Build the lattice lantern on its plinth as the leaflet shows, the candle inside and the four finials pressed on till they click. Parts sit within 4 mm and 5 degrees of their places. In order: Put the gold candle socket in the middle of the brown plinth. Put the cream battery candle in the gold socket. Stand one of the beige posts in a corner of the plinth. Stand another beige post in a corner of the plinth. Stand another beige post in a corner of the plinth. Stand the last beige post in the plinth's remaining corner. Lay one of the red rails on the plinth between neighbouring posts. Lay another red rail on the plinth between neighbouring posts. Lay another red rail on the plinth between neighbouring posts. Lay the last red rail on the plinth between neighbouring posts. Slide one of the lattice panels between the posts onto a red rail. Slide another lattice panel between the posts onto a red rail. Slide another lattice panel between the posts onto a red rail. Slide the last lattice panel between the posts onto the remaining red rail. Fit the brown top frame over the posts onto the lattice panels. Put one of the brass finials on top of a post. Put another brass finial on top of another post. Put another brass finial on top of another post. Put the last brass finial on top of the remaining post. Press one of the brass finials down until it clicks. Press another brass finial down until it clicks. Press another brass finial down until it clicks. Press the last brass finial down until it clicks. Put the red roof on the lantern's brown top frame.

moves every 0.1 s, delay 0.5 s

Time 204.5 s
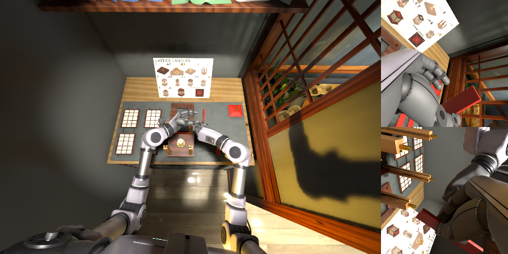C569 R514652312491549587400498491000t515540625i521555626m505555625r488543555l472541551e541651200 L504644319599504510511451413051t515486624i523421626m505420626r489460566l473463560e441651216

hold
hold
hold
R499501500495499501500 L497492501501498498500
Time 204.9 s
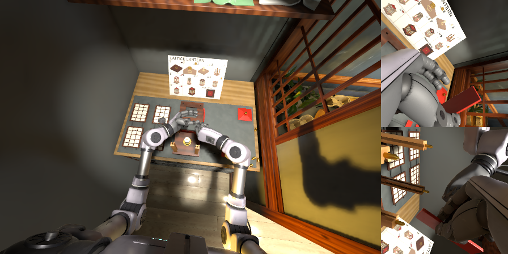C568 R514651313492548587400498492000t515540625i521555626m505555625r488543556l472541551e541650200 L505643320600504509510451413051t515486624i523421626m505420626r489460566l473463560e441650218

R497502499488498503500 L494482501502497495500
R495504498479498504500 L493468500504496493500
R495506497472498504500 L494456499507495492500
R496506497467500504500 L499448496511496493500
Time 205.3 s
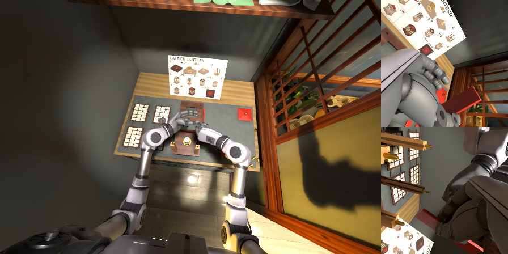C568 R515651313492549587400498492000t515540625i521555626m505554625r488543555l472541551e541650200 L505643320600504509509451413051t515486624i523421626m505420626r489460566l473463560e441650218

R496506496465503502500 L504444493513497494500
R496507495464505499500 L506445492514497495500
R495509494466506496500 L505450491513498496500
R495511493471506493500 L504461493511498498500
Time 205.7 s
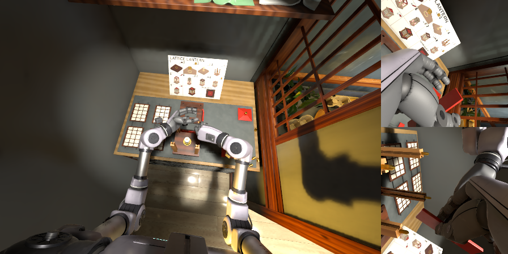C568 R513653312489563577401493491000t515540625i521555626m505554625r488543556l472541551e543650206 L503635320599497513510453412051t515486624i523421626m505420626r489460566l473463560e440650217

R494513493477505492500 L502475495507499499500
R496512495486503495500 L501489497503500499500
R498509498494501497500
R500505499 L500500500
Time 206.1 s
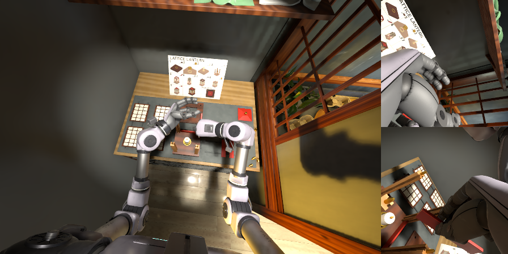C568 R511657308488592537401487500000t515540625i521555626m505554625r488543555l472541551e543647223 L504611318597485517512469406051t515486624i523421626m505420626r489460566l473463560e445650217

R500501500500500500500
R500500500
hold
hold
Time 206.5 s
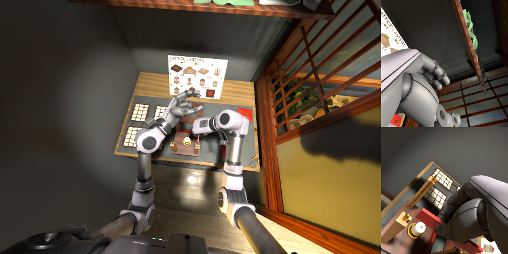C568 R509663304499600503401498510000t515540625i521555626m505554625r488543555l472541551e539644231 L505598315597481517513480403051t515486624i523421626m505420626r489460566l473463560e450649218

hold
R500500500499500501500
R500501500499499501500
R501503500499499502500
R501505500499499502500
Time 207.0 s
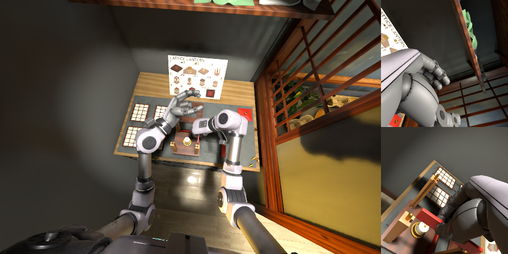C568 R510664304500600502401500511000t515540625i521555626m505554625r488543555l472541551e538644231 L505598315597481517513480403051t515486624i523421626m505420626r489460566l473463560e450650218

R501508500499499501500
R500510500
R500509500
R500506500
R500503500i498481491m500487493
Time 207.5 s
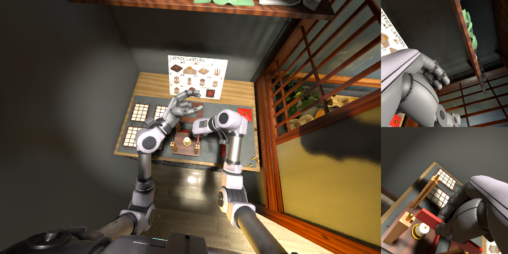C568 R510665304498600500400498510000t515540625i521555626m505554625r488543555l472541551e539644231 L505598315597481517513480403051t515486624i523421626m505420626r489460566l473463560e450650218

R500501500
hold
hold
hold
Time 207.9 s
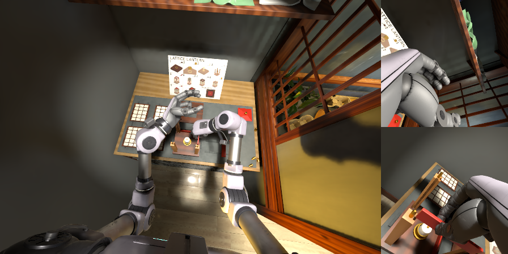C568 R510668304497600499400497509000t515540625i521555626m505554625r488543555l472541551e540644231 L505598315597481517513480403051t515486624i523421626m505420626r489460566l473463560e450650218

R500501500
R500502500
R500503500
R500504500
R500504500
R500504500
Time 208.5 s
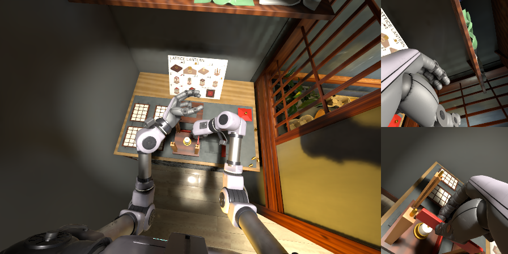C568 R510669304497600499400497509000t515540625i521555626m505555625r488543555l472541551e540644231 L505598315597481517513480403051t515486624i523421626m505420626r489460566l473463560e450650218

R500503500
hold
hold
hold
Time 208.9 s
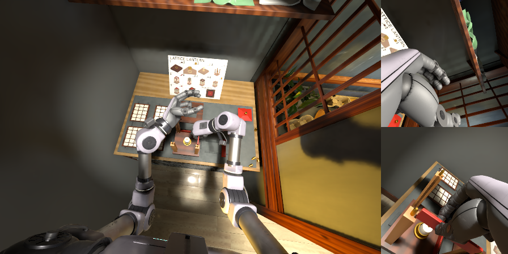C568 R510670304497600499400497509000t515540625i521555626m505555625r488543555l472541551e541644230 L505598315597481517513480403051t515486624i523421626m505420626r489460566l473463560e450650218

hold
hold
R500500499
hold
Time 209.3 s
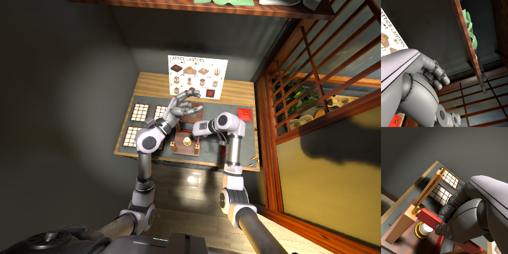C568 R510672304497600499400497509000t515540625i521555626m505555625r488543555l472541551e541644230 L505598315597481517513480403051t515486624i523421626m505420626r489460566l473463560e450650218

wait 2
R500507500
R500516500
R500527500
R500537501
R500543500
R500547500
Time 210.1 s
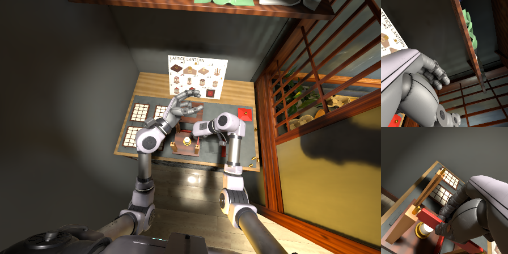C568 R510672304497600499400497509000t515540625i521555626m505555625r488543555l472541551e541644230 L505598315597481517513480403051t515486624i523421626m505420626r489460566l473463560e450650218

R500548500
R500545500501501500500
R500542500
R501536500
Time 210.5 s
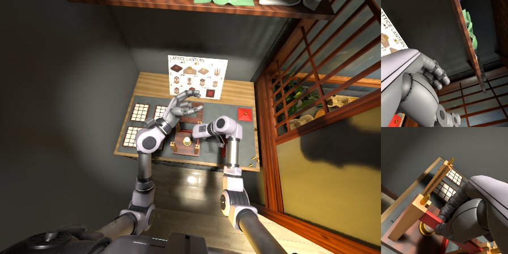C568 R510683304497600499400497509000t515540625i521555626m505555625r488543555l472541551e542645228 L505598315597481517513480403051t515486624i523421626m505420626r489460566l473463560e450650218

R501526500
R500518500
R500510500
R500505500
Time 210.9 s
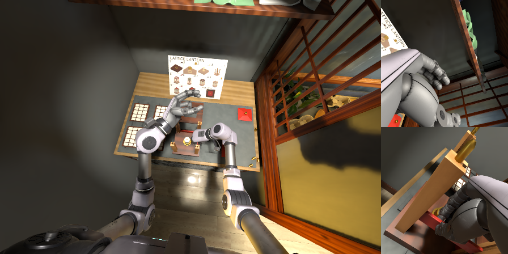C568 R510704304497600499400497509000t515540625i521555626m505555625r488543555l472541551e544645228 L505598315597481517513480403051t515486624i523421626m505420626r489460566l473463560e450649218

hold
hold
Rt505525489i499486494m500490495 L501501500496501497500t500498500i500502500m500502500
Rt501509497i500495498m500497498 L501503500490503493500t500495500i499505500m500506500
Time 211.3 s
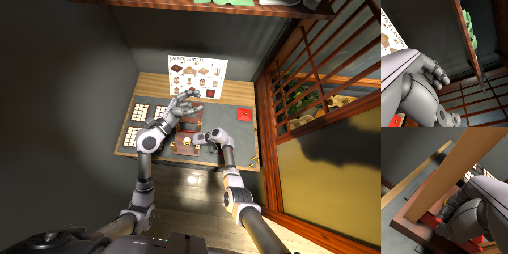C568 R510716304497600499400497509000t515540625i521555626m505555625r488543555l472541551e545644231 L505598315597481517513480403051t515486624i523421626m505420626r489460566l473463560e450649218

Rt500499500i500501500m500501500 L501506500482504488500t500491500i499509500m500509500
L501509500476506485500t500489500i499506500m500506500
Rt500499500 L501510500472506484500t500496500i499506500m500506500
R500498500i500501500m500501500 L500510500469506483500t500496500i500504500m500504500
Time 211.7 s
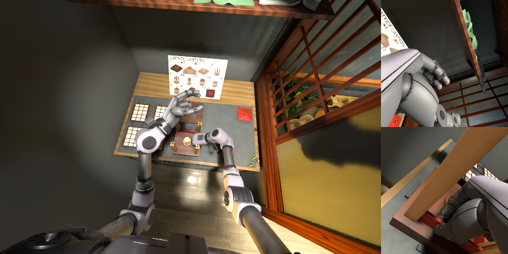C568 R510718304497600500400497510000t515540625i521555626m505555625r488543555l472541551e545644232 L505598315597481517513480403051t515486624i523421626m505420626r489460566l473463560e450650218

R500489501t500498500i500503500m500503500 L501510499468505483500t500498499i500503499m500503499l500500499
R500478501t500494499i501506499m500507499r500499503l500499502 L501510499468504484500t501490498i500505499m500505498r500500498l500500498
R500461501t500491499i501508499m500509499r500497506l500499504 L500510499467504484500t500501500i500501500m500501500r500501500l500500499
R499448501t500490500i501509500m500510500r500497506l500499504 L500509498467503485500t500496500i500503500m500503500r500500499
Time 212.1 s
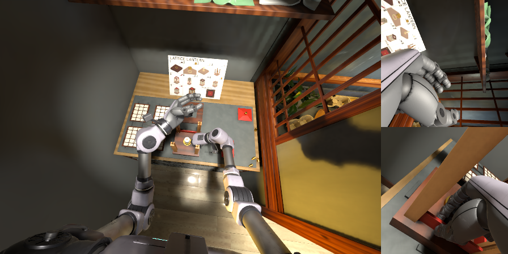C568 R510718304497600500400497510004t515538625i521556626m505556626r488543555l472541551e545644232 L506601315594469517501454411035t515478625i523429626m505428626r489460566l473463560e449650219

R499441501t500490500i501510500m500510501r500498506l500499504 L501508498467502486500t499503501i500498501m500498501r500500501l500500501
R501437500t500490500i501510500m500511500r500500505l500499504 L501508498466502486500i500498500
R503444499t500489500i501510500m500511500l500499503 L500509498466501487500
R507453500498500500500t500491500i501508500r500500502l500499502 L499508498465500488500
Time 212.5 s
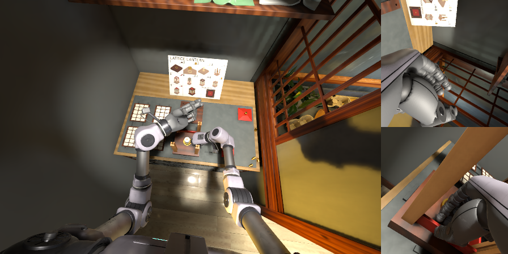C568 R510713304497600500400497510009t515535625i522559626m505559625r488543556l472540552e545645230 L506604316585457529479421443025t515473624i522433625m505433625r489460565l473463559e446650221

R517480500497500499500m500503500 L499507498466498489500t500501500
R528506500497499499500t500498500 L500508498465497490500
R537529497498498499500 L500508497464497491500
R542542496498498499500 L499507498464496491500
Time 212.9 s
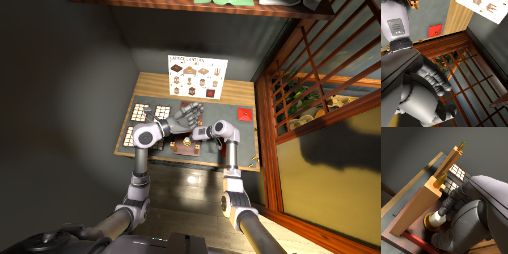C568 R510688304497600500401497510034t515523624i523571625m505573625r489540564l473539557e542646227 L506608315577458548458410488024t515472624i522433626m505433625r489460566l473463559e444650224

R544546494499499500500 L499506498465495492500
R544545492 L499507498465494493500
R545545491501500500500 L499507498465492494500
R544544490502501500500 L499506498465491494500
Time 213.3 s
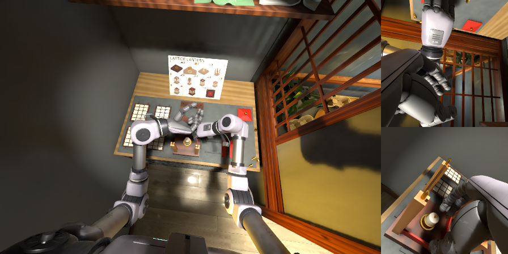C568 R517678304498600498400498509050t515514624i523579625m505580625r489540566l473538559e547645229 L505613315569477568443424532026t515474624i522432625m505432625r489460566l473463559e442649228

R540542491503503499500 L499506498465490495500
R534538492503503498500 L498506499465490496500
R521528494502502498500 L498506499466489497500
R511519497 L498506499466487498500
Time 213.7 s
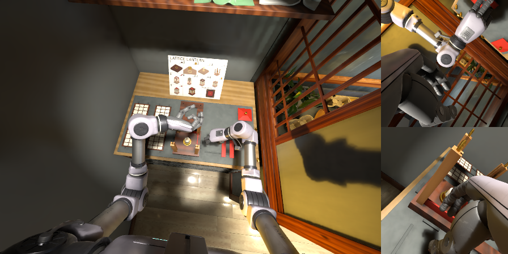C568 R534695302499600496400499507050t515514624i523579625m505579625r489540566l473538559e562645227 L504617315564505577433454558027t515474624i522432625m505432625r489460566l473463559e442648234

R504509498 L498506499467486498500
L498505500469487498500
R500500500 L498504500478490499500
L499503500486494500500
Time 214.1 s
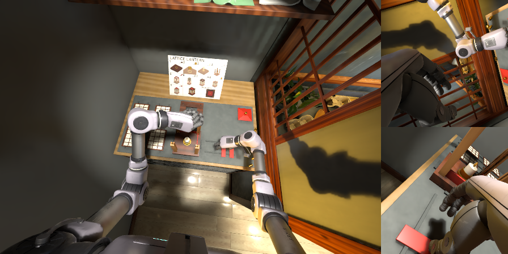C568 R554716297499600499401499510050t515514624i523579625m505579625r489540566l473538559e572643225 L503621313553545571421497561027t515474624i522432625m505432625r489460566l473463559e442647240

L500501500493497500500
hold
hold
R500506500t500502500i500498500m500499500 L500500499500500500500
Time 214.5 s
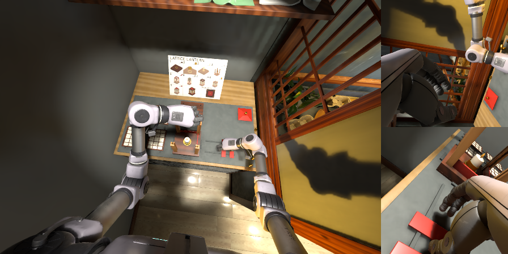C568 R557721296500600500401500511050t515514624i523579625m505579625r489540566l473538559e573643226 L502625312543575550411526538027t515474624i522432625m505432625r489460566l473463559e442645245

R500512501t500506500i500495500m500495500
R500515500
R500516500501501500500t500505500i500495500m500495500
R500511500t500504500i500495500m500495500
